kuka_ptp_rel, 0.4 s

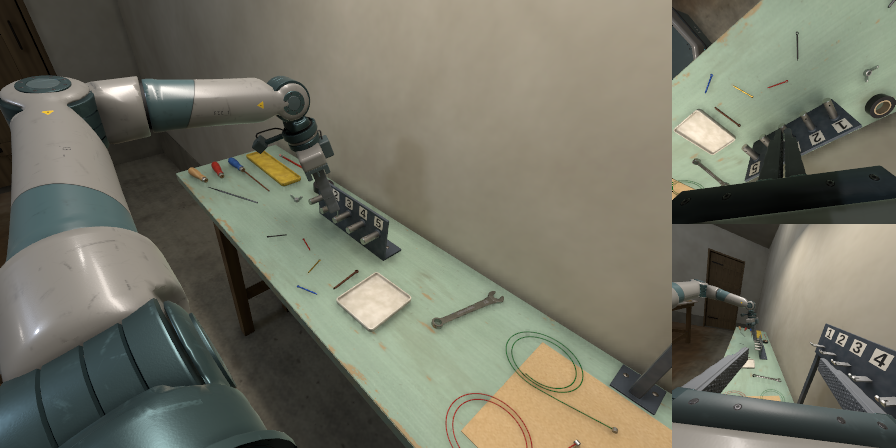R joints 42 39 -5 136 96 -64 172, 487 -107 340, 31 94 -11, 95 -30 12, 128. L joints 8 99 -11 103 -78 67 165, 511 600 104, 30 -13 -94, 42 91 1, 4. Torso joints 618. Camera 108 71 536, 50 64 -59, 79 -62 0

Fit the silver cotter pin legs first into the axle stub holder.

R: PTP_REL {A1 0.05, A2 -0.02, A3 -0.04, A4 0.02, A5 -0.03, A6 0.00, A7 0.05}
L: PTP_REL {A1 -17.05, A2 4.47, A3 13.44, A4 -1.78, A5 2.15, A6 1.05, A7 0.99}
L: GRIP(0.0)
